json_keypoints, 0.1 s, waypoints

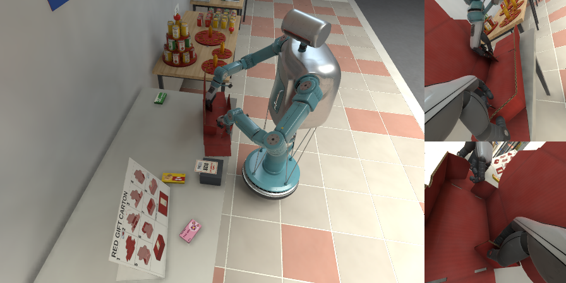R 531 -82 832, 7 -8 -99, 62 78 -2, 0, tips 15 40 123, 17 51 124, 6 45 63. L 446 146 833, -4 5 -100, -62 78 6, 28, tips 17 -17 107, 16 -77 107, 6 -44 74. Base. Camera 555 1197 1912, -3 -66 -75, -100 0 4
{"right": {"points": [522.7, -72.9, 951.2, 525.2, -90.3, 832.1, 537.6, -74.6, 831.7], "thumb": [14.9, 40.0, 123.4], "index": [17.2, 51.2, 124.4], "middle": [6.5, 44.7, 62.8]}, "left": {"points": [450.5, 140.8, 952.3, 430.8, 165.0, 834.0, 460.6, 127.7, 831.0], "thumb": [16.5, -17.2, 106.9], "index": [16.1, -76.6, 107.3], "middle": [6.0, -43.5, 74.4]}, "base": [0.0, 0.0, 0.000]}

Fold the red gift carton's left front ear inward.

{"right": {"points": [524.3, -74.2, 938.1, 523.8, -92.4, 819.0, 536.1, -76.6, 818.3], "thumb": [19.3, 68.2, 109.5], "index": [21.7, 25.4, 109.5], "middle": [6.4, 44.7, 62.7]}, "left": {"points": [467.4, 116.2, 956.1, 445.1, 141.0, 838.3, 477.1, 105.7, 834.5], "thumb": [16.3, -17.8, 106.6], "index": [16.3, -76.9, 107.7], "middle": [6.0, -43.5, 75.0]}, "base": [-0.1, 0.4, 0.000]}
